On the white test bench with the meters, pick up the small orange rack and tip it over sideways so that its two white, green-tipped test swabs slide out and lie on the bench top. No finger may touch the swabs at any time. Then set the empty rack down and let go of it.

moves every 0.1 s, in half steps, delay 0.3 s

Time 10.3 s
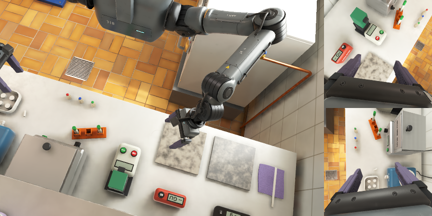C568 R391726360530590468490470405094e374648461 L535734317455589489486506599094e609662390

hold
B500503500
B500512500
B500524500
B500535500
B500545500
B500553500
B500560500
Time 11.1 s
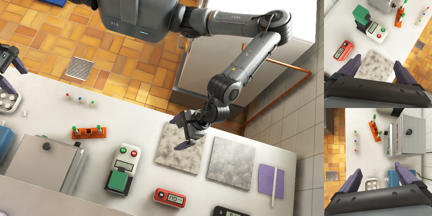C568 R397726358530590468490470405094e379648460 L541734315455589489486506599094e613661389

B500564500
B500565500
B500563500
B500560500
B500556500
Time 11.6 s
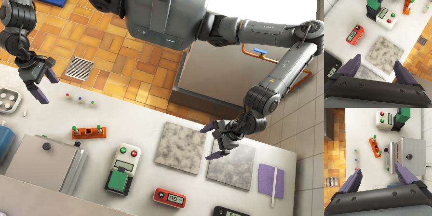C568 R428726349530590468490470405094e407648452 L572734307455589489486506599094e642661381

B500548500
B500539500
B500529500
B500518500
hold
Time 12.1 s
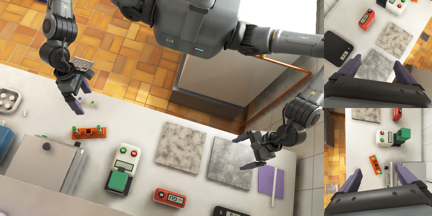C568 R457726341530590468490470405094e438648443 L602733299455589489486506599094e673662372

hold
hold
hold
hold
hold
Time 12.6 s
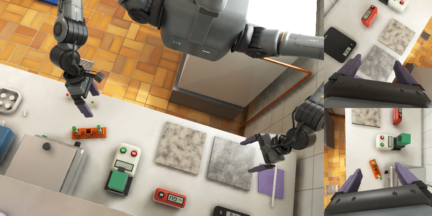C568 R463726340530590468490470405094e446648441 L607734297455589489486506599094e681662370

R500500500500500500460
R499504502500506497460
R496508502499512494460e476524512
R493514502497522490500e460542520
R492524504498530486460
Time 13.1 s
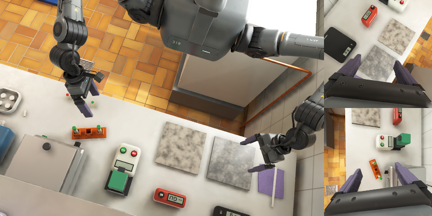C568 R463726340530590468489470405094e446648441 L607734297455589489486506599094e681662370

R491530506496534485465
R490534507496536485500
R490538507496534485500
R488540506496534485500
R488542506498534483500
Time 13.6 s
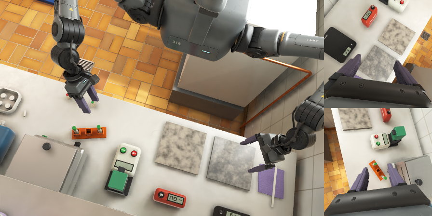C568 R461731340530586459466470411054e438657446 L607734297455589489486506599094e681662370

R490544507498534483500
R490544507496534485500
R488544506496536485500
R488544506496536485500
R488544506496534485500
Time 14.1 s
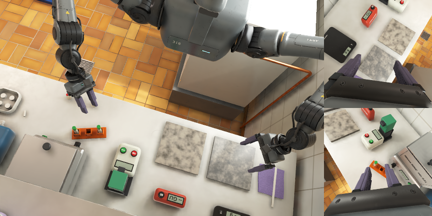C568 R458742342528580447435475428040e430671454 L607734297455589489486506599094e681662370

R488542506496534485500
R488540503496534485500
R488538503496534485500
R488534503496534485500
R489528502496534485500
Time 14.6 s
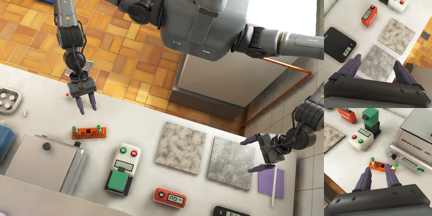C568 R455755344519574435411486458040e425687460 L607734297455589489486506599094e681662370

R489522502497532488500
R492516501497522490500
R493512500499512494500
R496506499500506497500
hold
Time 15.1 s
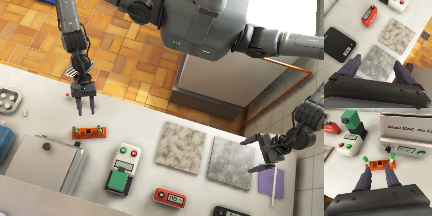C568 R452763345508570429401498487040e424691462 L607734297455589489486506599094e681662370

hold
hold
R500516490
R500534480
R503550470496502499500
R505556464
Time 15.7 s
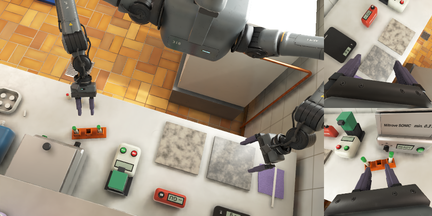C568 R451764344506569428400500491040e424692462 L607734297455589489486506599094e681662370

R504556461496502499500
R503550462
R502540467
R503532472
R503522480
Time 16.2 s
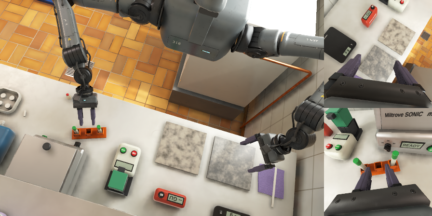C568 R452777336506567426400500492040e421718457 L607734297455589489486506599094e681662370

R502512487
R499506494
R498502499
hold
R500500500500500500460
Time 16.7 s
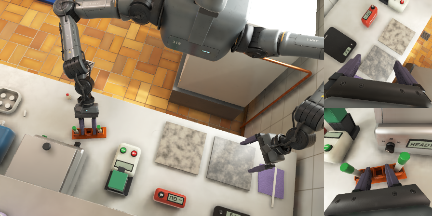C568 R452785329506567426400500492040e424734452 L607734297455589489486506599094e681662370

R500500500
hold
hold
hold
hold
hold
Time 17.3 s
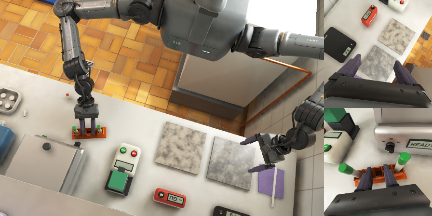C568 R452785329506567426400500492028e424734452 L607734297455589489486506599094e681662370

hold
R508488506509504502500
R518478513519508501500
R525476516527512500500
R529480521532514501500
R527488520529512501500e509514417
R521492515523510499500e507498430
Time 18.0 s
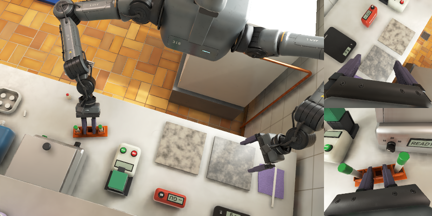C568 R454783331503572430400500495028e424735449 L607734297455589489486506599094e681662370

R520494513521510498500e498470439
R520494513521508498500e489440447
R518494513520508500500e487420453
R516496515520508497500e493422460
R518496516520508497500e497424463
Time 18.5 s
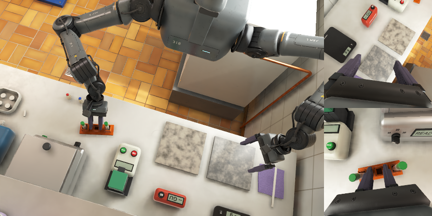C568 R461780335497586449400500506030e425736430 L607734297455589489486506599094e681661370

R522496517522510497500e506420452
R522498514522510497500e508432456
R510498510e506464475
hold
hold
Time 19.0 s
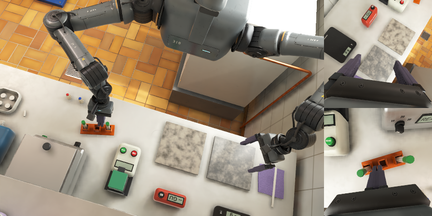C568 R465779339496593465401500513002e424715418 L607733297455589489486506599094e681661370

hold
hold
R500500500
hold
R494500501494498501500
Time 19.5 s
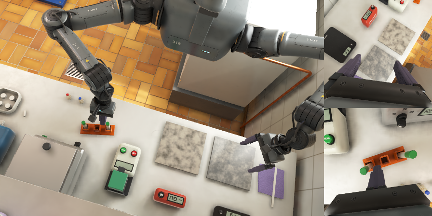C568 R468778341495596472401500517000e425710415 L607734297455589489486506599094e681662370

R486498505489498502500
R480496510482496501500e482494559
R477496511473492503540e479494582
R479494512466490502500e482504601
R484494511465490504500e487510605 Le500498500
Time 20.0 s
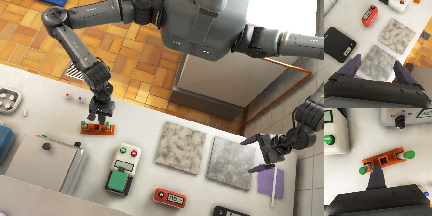C568 R466778341495595468401500516000e424711418 L607734297455589489486506599094e681662370

R488492509465490504500
R495492504466490502500
R498496503469492502500
R499494502473494503500
R500496500483496502500
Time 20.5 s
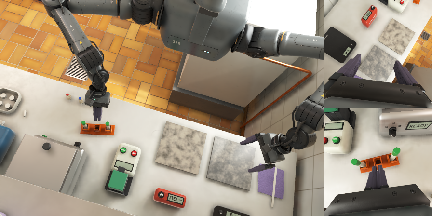C568 R461776344496581442400501507012e420711443 L607733297455589488486506599094e681661370

R500498500493498500500
R500500500
hold
hold
R500506493
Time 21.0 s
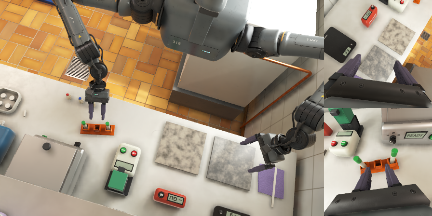C568 R461775344498568427400500503040e421711457 L607734297455589489486506599094e681661370

R501516481497500500500
R503524472
R501530468
R498528469
R499526472
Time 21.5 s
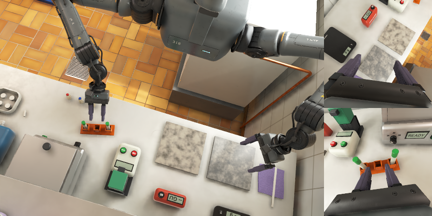C568 R461776343498568427400500502040e421712456 L607734297455589489486506599094e681661370

R501520478
R501512486
R499506494
hold
hold
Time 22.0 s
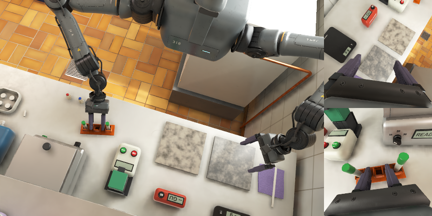C568 R461784335498567426400500502040e420715447 L607734297455589489486506599094e681661370

R501500498500500500460
hold
R500500500
hold
hold
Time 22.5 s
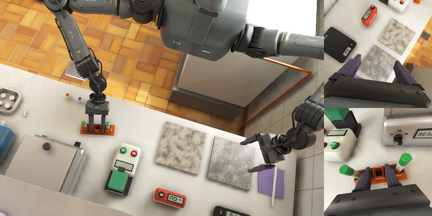C568 R461785334498567426400500502040e420716446 L607734297455589489486506599094e681661370

hold
hold
hold
R503480502503502500500
R506458505508504499500
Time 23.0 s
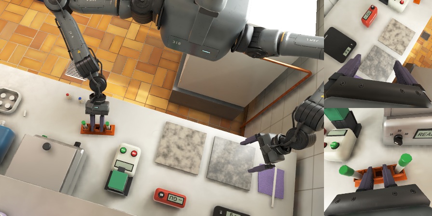C568 R461785334498567426400500502028e420716446 L607734297455589489486506599094e681661370

R511446508518506499500
R516444515528510499500
R517452520533514499500e505468416
R517462520534514498500
R517472520535514496500
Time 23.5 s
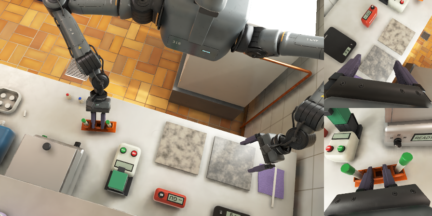C568 R463777336497574433400501506028e420714443 L607734297455589489486506599094e681661370

R519478521535514496500e516454428
R520482520534512495500e520448435
R520484520535512493500e523446442
R522490521535514493500e526442447
R522492521533514492500e528442456
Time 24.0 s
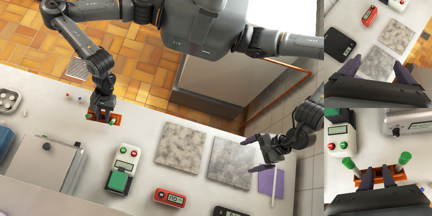C568 R468768341493592461402500518028e423705422 L607733297455589488486506599094e681662370

R521494523532512491500e527450463
R522496521533512489500e526460465
R522500521533512489500e526470465
R523502519533512489500e529470464
R523506519531512488500e527476467
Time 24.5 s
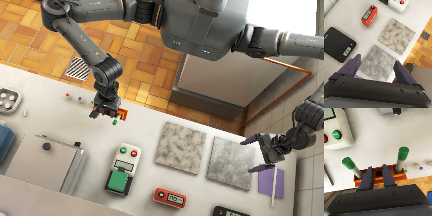C568 R474766347498600492405500530028e429690409 L607734297455589489486506599094e681661370

R521510518531512485500e524484471
R521516518531512485500e523490469
R522520521531512485500e524494468
R522532521531512485500e522502467
R521542518528512486500e519514467
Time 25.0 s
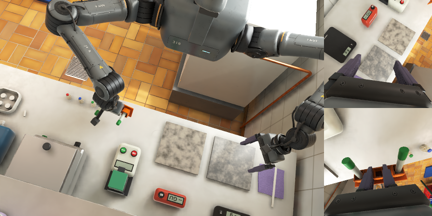C568 R480768353510597521409501541028e436683400 L607734297455589489486506599094e681662370

R516546512520510490500e515516474
R508544509512506494500e509518482
R502528504505502496500e506510489
Re504502495
hold
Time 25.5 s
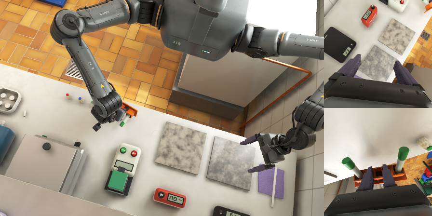C568 R485779357524587542414500550028e442685392 L607734297455589489486506599094e681661370

hold
R500500500509500494500
R502504501518500489500
R503508502525500486500e537512457
R502506504529500484500e554504448
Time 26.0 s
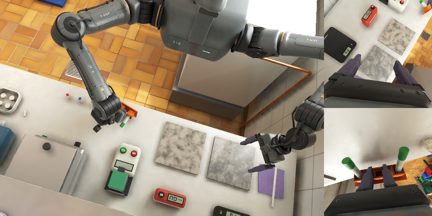C568 R486781358526586544414500551028e443686390 L607734297455589489486506599094e681661370

R500504503528500483500
R503504502524500485500e559510451
R509502512521500488500
R513496520520500490500
R516494529518500489500
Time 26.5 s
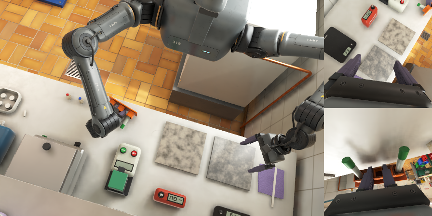C568 R486783359537569562414500551028e453689379 L607734297455589489486506599094e681662370

R518494533518500489500e511518488
R516496529513500492500
R512496521509500494500
hold
hold
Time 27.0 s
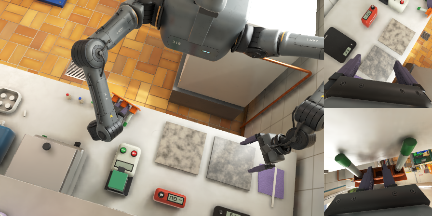C568 R490782365543553573414500551028e461692372 L607734297455589489486506599094e681662370

R500500500
hold
hold
R506496509504500498500
R511492518505498496500
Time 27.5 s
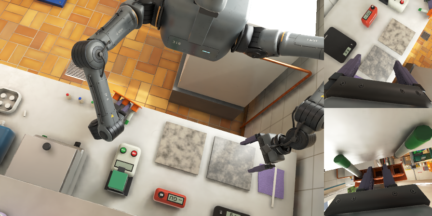C568 R491782367544550574414500551028e461693372 L607734297455589489486506599094e681662370

R513490522505498496500e488492509
R510490520507500498500e492490507
R506494512e494494505
Re499496502
hold
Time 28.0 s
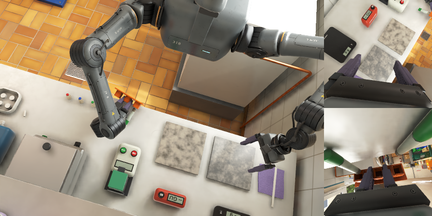C568 R493781370544547576414500550028e460693373 L607734297455589489486506599094e681662370

hold
R496480495495500504500
R491462488488502509500e479454529
R483460482481502516500
R478468479476502519500
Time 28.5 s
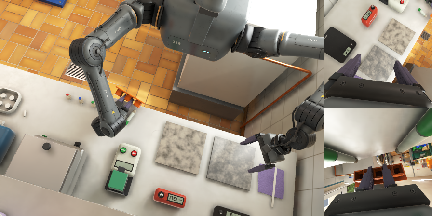C568 R494780372545546577414500550028e460692374 L607734297455589489486506599094e681662370

R476476475473504520500
R476482472472504521500
R476486472472504521500
R477488473472502521500
R476492475472502521500
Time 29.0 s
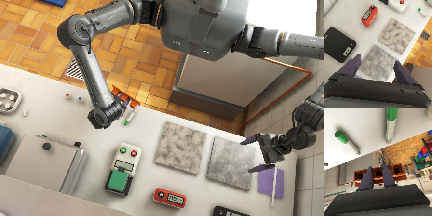C568 R489771366537568563415497553028e451681384 L607734297455589489486506599094e681662370

R475494474471504523500
R476496472472504521500
R476496472473504523500
R476498472473502523500
R476500472472502521500
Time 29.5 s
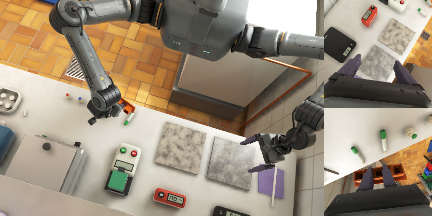C568 R482769359522589540418494557028e444675395 L607734297455589489486506599094e681662370

R475500474472504521500
R475502474471504523500
R476502472471502523500
R476504472472502521500
R474504471472504521500
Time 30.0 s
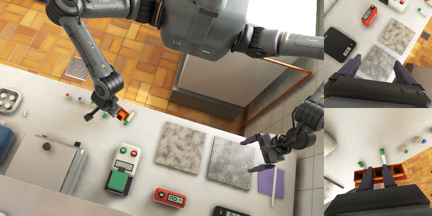C568 R475769351503599515421493562028e441672402 L607734297455589489486506599094e681662370

R473506473472504521500
R475508474472502521500
R475510474473502523500
R476510472472504524500
R476512472471504523500
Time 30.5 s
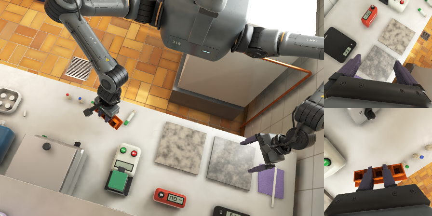C568 R468771344482598487425494566028e440672404 L607734297455589489486506599094e681662370

R476516472472504521500
R475520474472502521500
R476524472471502523500
R476528475472504521500
R481532479477502518500e511546458
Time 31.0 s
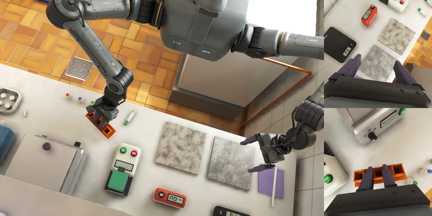C568 R462774337463587466428496569028e441673400 L607734297455589489486506599094e681662370

R486534485483500512500e501556468
R492528491491502508500e502542477
R495518496e506522485
R498508499499500502500
hold
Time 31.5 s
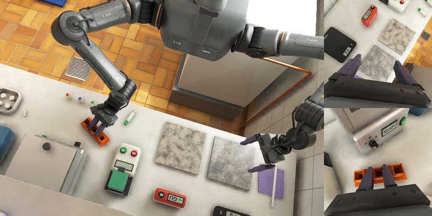C568 R456783331448568448430500571028e444683390 L607734297455589489486506599094e681661370

hold
hold
R500500500500500500512
hold
hold
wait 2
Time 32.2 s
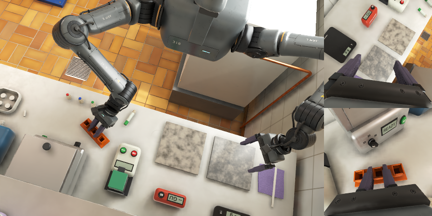C568 R456785330447567448430500571028e445686388 L607734297455589489486506599094e681662370

R505490506
R513476512
R520454520
R527434525e522438507
R527418525e536412515
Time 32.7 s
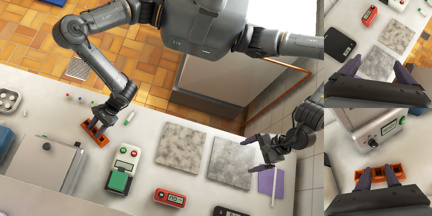C568 R456784331447567448430500571040e445686388 L607734297455589489486506599094e681662370

R522414524e541402525
R516428519e530424530
R510450510
R505476504
hold
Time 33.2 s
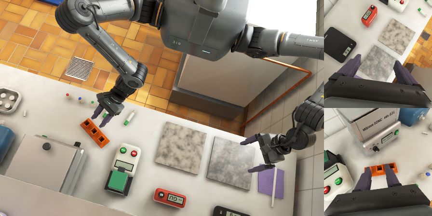C568 R463764337447567448430500571040e451668392 L607734297455589489486506599094e681662370

hold
hold
hold
hold
hold
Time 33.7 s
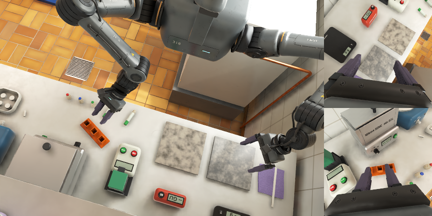C568 R464759338447567448430500571040e453662395 L607734297455589489486506599094e681662370

hold
hold
hold
hold
hold
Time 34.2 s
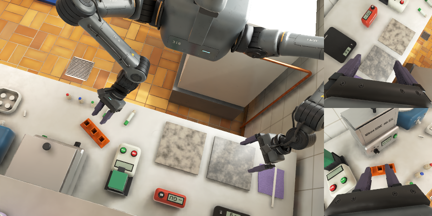C568 R464759338447567448430500571040e453662395 L607734297455589489486506599094e681662370

done
